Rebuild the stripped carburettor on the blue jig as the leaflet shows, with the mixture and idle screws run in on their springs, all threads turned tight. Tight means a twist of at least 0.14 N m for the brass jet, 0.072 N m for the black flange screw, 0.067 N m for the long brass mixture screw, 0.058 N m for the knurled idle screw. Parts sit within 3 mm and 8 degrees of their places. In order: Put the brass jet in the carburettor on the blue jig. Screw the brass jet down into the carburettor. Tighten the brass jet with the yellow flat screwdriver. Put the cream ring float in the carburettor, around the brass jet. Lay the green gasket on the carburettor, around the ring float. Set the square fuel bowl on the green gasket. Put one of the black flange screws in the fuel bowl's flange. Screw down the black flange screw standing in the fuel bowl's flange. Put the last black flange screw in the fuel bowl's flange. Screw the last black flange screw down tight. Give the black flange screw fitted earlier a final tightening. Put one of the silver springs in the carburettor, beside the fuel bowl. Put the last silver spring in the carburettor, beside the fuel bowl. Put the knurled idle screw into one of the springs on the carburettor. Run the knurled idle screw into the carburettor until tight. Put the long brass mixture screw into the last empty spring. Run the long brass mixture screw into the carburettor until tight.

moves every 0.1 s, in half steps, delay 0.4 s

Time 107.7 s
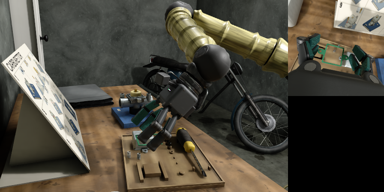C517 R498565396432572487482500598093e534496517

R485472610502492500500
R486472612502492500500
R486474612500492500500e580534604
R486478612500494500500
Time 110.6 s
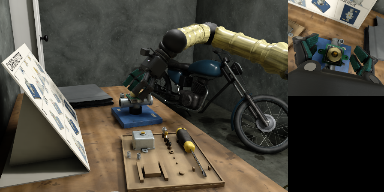C517 R489561469436573476464500593102e582516589

R503460487500502500500
R506456457500506500500
R511464427500508500500
R514484404500510500500
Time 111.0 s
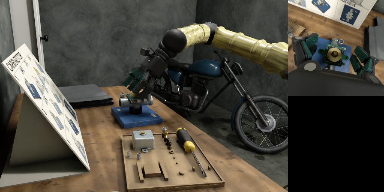C517 R489561469436573476464500593102e582516589

R516502393500512500468e416460415
R516516387500514500500e409466402
R515524390500512500500e414470397
R515528391500512500500e417474392
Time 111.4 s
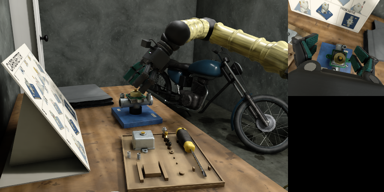C517 R490553460435573478468500595102e576509583

R515532398500512500500e425482391
R513536408500510500500
R511532425500508500500
R510528446500506500500
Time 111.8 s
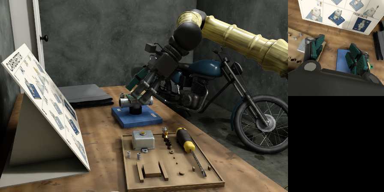C517 R493555440434573484476500597075e558501563

R506524464500504500500
R502512481
hold
R502500500
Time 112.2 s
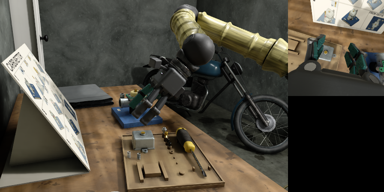C517 R496563417433573490485500599070e544498541

hold
hold
hold
R500514500
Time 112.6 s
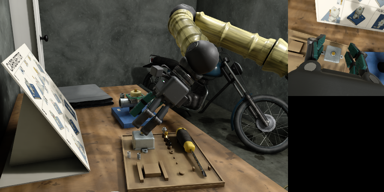C517 R497566412432573491487500599070e540498535

R500528500500498500500
R500534500
R500530500
R500524498
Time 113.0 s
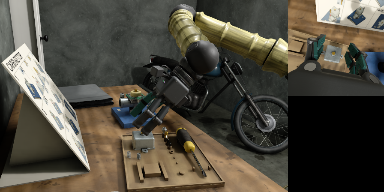C517 R497566412432573491487500599070e540498535

R500516498
R500508500
hold
hold
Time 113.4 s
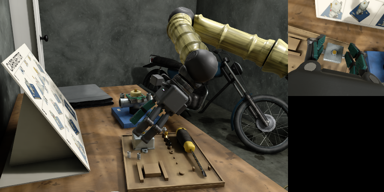C517 R497572412433573491486500599070e539501535

R500500500500500500480
hold
hold
hold
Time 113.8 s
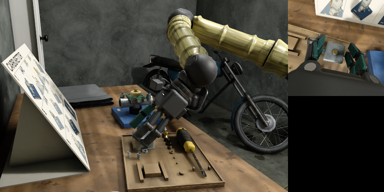C517 R497575412433573490486500599070e538502535

hold
hold
R500498500500500500490
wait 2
R501500498
